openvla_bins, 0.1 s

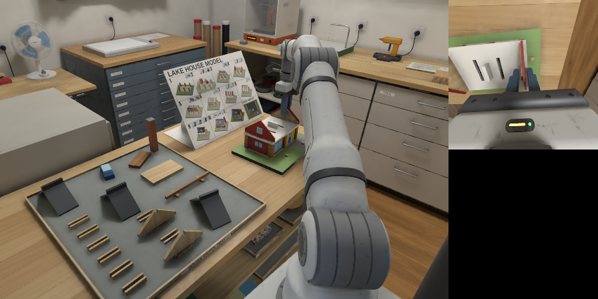R 231 -145 1144, 0 85 52, 64 -40 66, 18. Base. Camera 585, 1 -85 -52

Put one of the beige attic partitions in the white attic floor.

128 121 124 128 128 128 43 128 128 128
